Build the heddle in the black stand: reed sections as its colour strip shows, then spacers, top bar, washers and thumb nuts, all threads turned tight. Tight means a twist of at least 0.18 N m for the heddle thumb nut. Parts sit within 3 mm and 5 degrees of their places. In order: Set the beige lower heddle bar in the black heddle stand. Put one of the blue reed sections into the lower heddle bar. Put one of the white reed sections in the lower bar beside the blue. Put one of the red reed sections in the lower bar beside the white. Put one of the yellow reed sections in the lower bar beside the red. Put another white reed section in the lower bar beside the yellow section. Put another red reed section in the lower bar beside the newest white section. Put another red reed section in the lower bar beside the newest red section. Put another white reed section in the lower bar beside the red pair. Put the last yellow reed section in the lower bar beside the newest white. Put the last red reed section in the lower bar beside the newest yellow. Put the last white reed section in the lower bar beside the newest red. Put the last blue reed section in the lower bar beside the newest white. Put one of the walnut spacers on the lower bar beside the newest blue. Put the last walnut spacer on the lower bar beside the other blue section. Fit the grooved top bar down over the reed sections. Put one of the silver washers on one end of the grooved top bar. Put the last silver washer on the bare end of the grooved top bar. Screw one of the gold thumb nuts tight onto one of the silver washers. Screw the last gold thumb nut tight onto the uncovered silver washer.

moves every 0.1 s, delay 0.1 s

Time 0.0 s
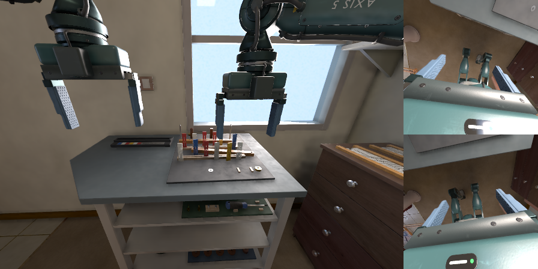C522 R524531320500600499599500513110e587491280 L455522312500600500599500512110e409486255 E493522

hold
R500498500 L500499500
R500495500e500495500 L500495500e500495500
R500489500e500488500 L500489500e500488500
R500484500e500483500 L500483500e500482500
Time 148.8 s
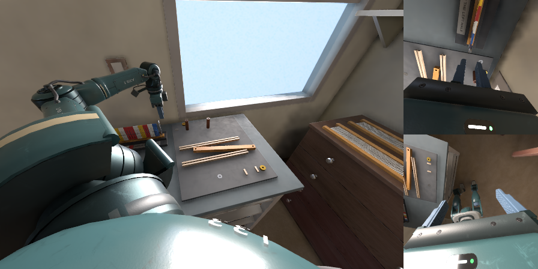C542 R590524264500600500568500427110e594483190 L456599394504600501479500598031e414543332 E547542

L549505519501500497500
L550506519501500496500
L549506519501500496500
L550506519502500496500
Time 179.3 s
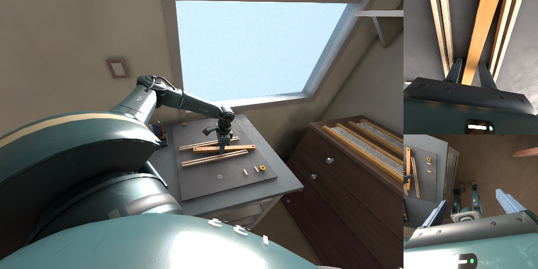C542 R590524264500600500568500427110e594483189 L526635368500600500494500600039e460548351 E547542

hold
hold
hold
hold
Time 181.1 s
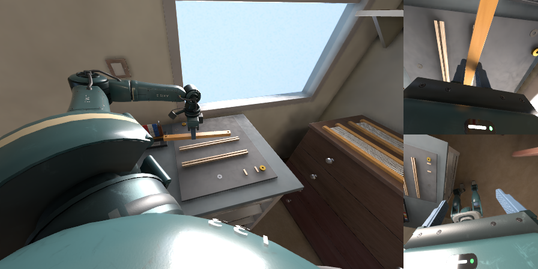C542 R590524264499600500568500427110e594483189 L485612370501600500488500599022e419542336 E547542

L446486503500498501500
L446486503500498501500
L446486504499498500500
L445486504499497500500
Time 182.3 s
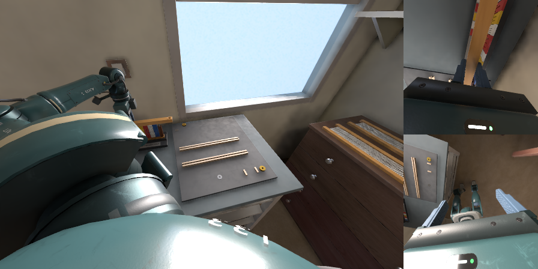C542 R590525264500600500568500427110e594483189 L415599375500600500478501598022e393548303 E547542

L466501503500499500500
L479502502
L491501501
hold
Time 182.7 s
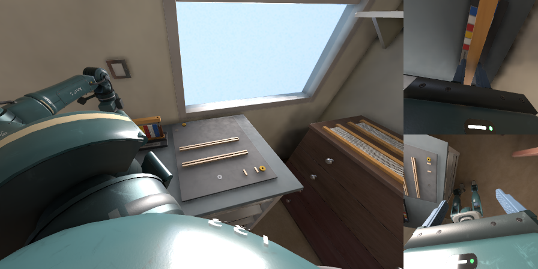C542 R590525264500600500568500427110e594483189 L404599376500600499477501597022e393547302 E547542

hold
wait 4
L499501503
L498501507
L498502511
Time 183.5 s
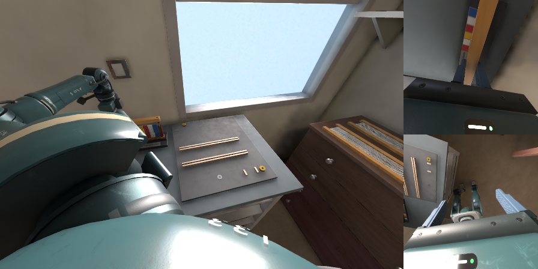C542 R590525264500600500568500427110e594483189 L404600377500600499477501597022e393547303 E547542

L498502512500500501500
L498503508500501502500
L499503503500502502500
hold
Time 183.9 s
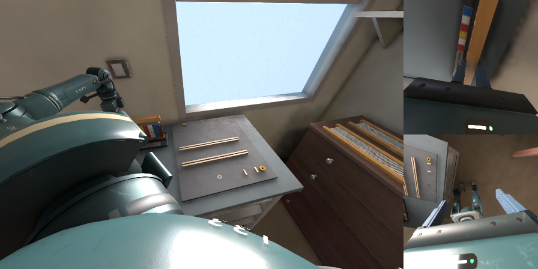C542 R590525264500600500568500427110e594483189 L403601381498600499479500598022e395546306 E547542

hold
hold
L500500500500502500500
L500500500500503500500
hold
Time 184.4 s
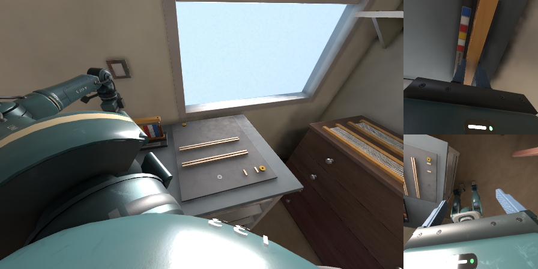C542 R590525264500600500568500427110e594483189 L403601381498600499481500598022e395546306 E547542

hold
L500499500500499500500
L499499500500498500500
hold
L500500500
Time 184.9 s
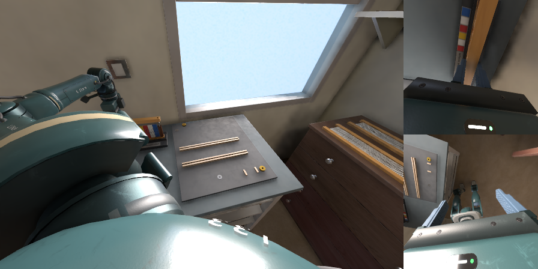C542 R590525264500600500568500427110e594483189 L403601381498600499480500598022e395546306 E547542

hold
hold
L500500500501498500500
L500500500501497500500
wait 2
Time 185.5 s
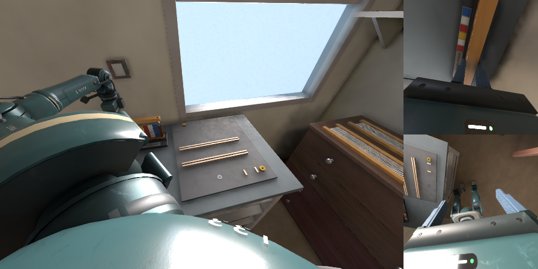C542 R590525264500600500568500427110e594483189 L403601381498600500477499597022e394546306 E547542

hold
L500499500500502500500
hold
hold
hold
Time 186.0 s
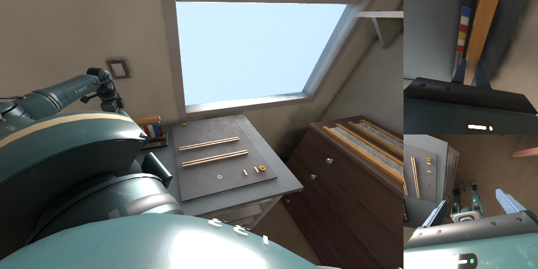C542 R590525264500600500568500427110e594483189 L403601381498600500479499598022e394546306 E547542

L500502500
L500504500
L500505499
L500505499
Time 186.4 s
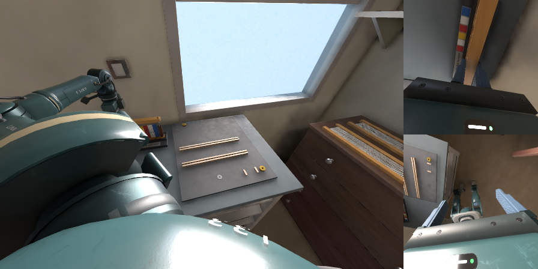C542 R590525264500600500568500427110e594483189 L403602381498600500479499598022e394546306 E547542

L500506500
L500506500e501505502
L500505500
L500506500
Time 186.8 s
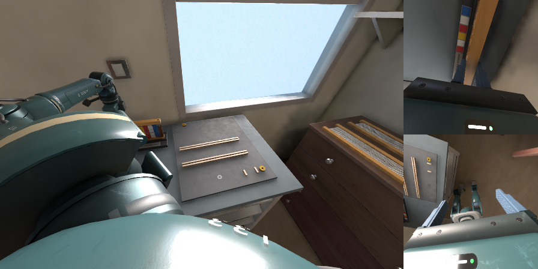C542 R590526264500600500568500427110e594483189 L403605381498600500479499598022e394548306 E547542

L500506500
L501505500500500499500
L500505500
L500500500500500500500
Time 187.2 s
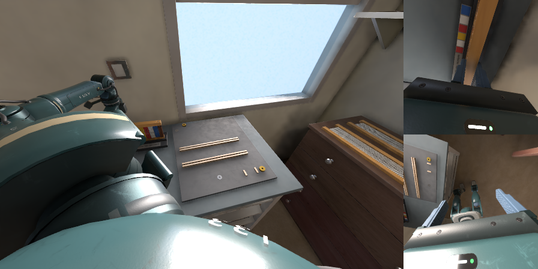C542 R590526264500600500568500427110e594483189 L403607381497600500479499598022e394548306 E547542

hold
hold
L500499500500500499500
hold
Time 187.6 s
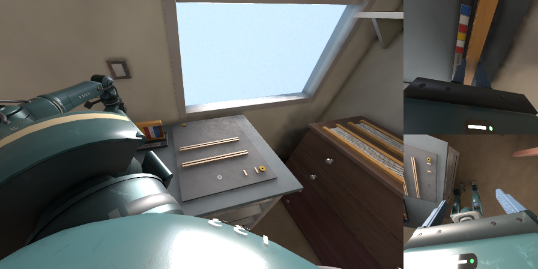C542 R590526264500600500568500427110e594483189 L403607381498600500479500598022e395548306 E547542

hold
hold
hold
hold
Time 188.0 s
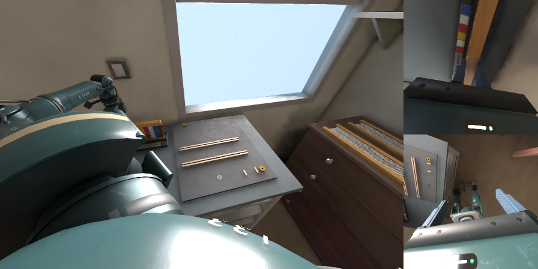C542 R590526264500600500568500427110e594483189 L403607381498600500479500598022e395548306 E547542

hold
hold
hold
hold
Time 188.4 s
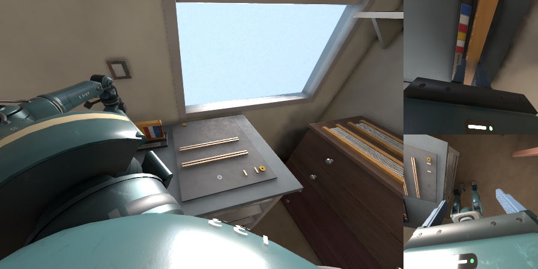C542 R590526264500600500568500427110e594483189 L403607381498600500479500598022e395548306 E547542

L500498500
hold
L500500500
L500503500
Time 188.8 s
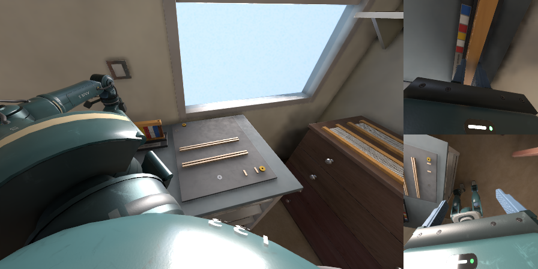C542 R590526264500600500568500427110e594483189 L403607381498600500479500598022e395548306 E547542

L500505500500500499500
L500506500500500498500
L500506500
L500505500
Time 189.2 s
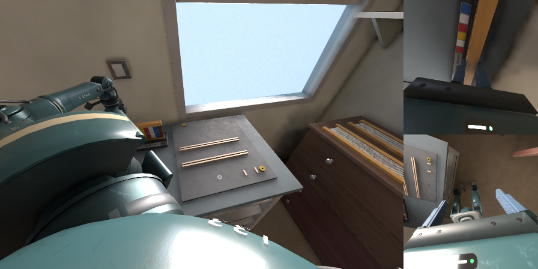C542 R590526264500600500568500427110e594483189 L403609381500600500479500598022e395548306 E547542

L500505500
L500505500
L500504499
hold
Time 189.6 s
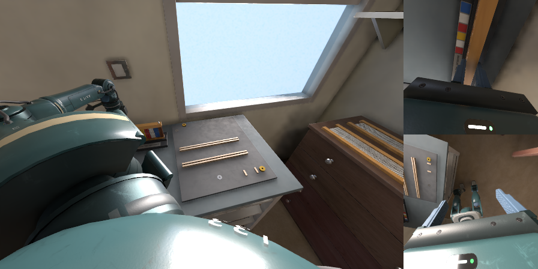C542 R590526264500600500568500427110e594483189 L403611381500600500479500598022e395548306 E547542

L500500500
hold
hold
hold
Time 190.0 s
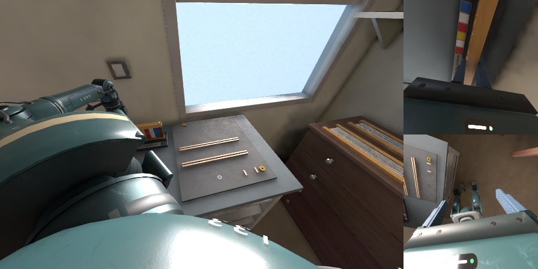C542 R590526264500600500568500427110e594483189 L403611381500600500479500598022e395548306 E547542

hold
hold
L500500500500500500512
hold
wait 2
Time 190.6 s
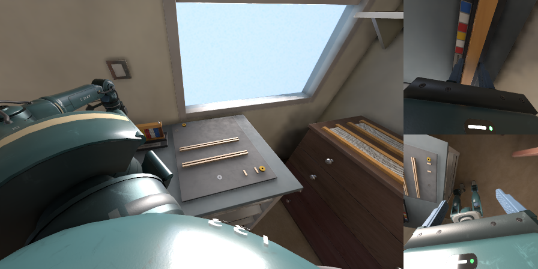C542 R590526264500600500568500427110e594483189 L403611381500600500479500598034e395548306 E547542

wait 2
Re498506501 L500494499e499506498
L502487498e498505496
L510481495e498503496
L521479492
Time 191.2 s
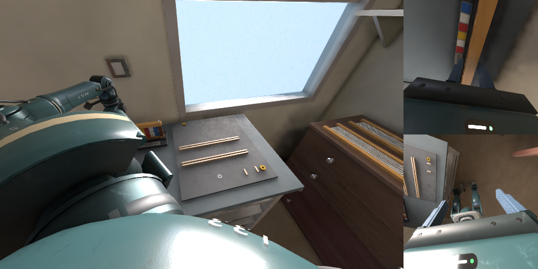C542 R590523264500600500568500427110e594482190 L404605380500600500479500598034e394547305 E547542

L534488486
L543498481
L547504479e499502497
L549507479e500502500
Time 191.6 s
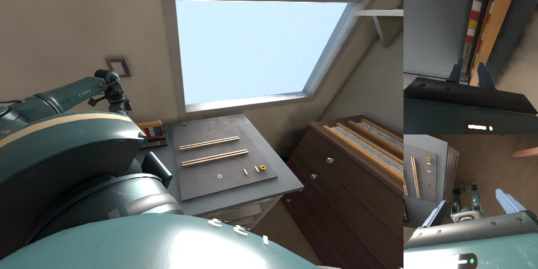C542 R590524264500600500568500427110e594483190 L419601373500600500479500598034e393548303 E547542

L549509479e502503504
L549512479
L550512479
L549513479500500500500
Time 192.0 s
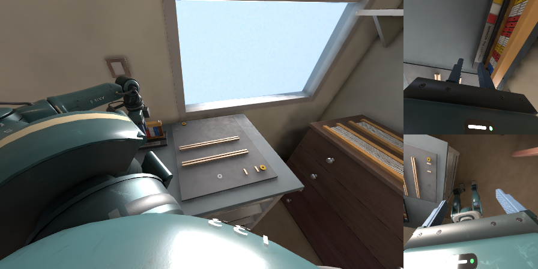C542 R590523264500600500568500427110e594483190 L440605364500600500479500598034e394547306 E547542

L549513478e509499519
L548512479
L548512480
L549513479
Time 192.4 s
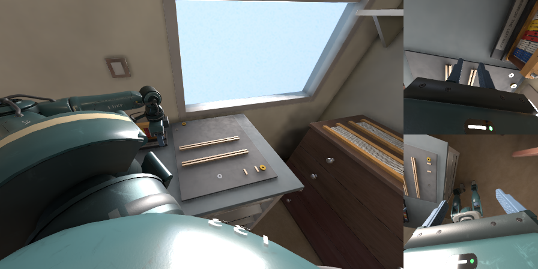C542 R590523264500600500568500427110e594483190 L461611355499600500479500598034e400546316 E547542

L549512479
L548512479
L549512479
L549513478500500499500
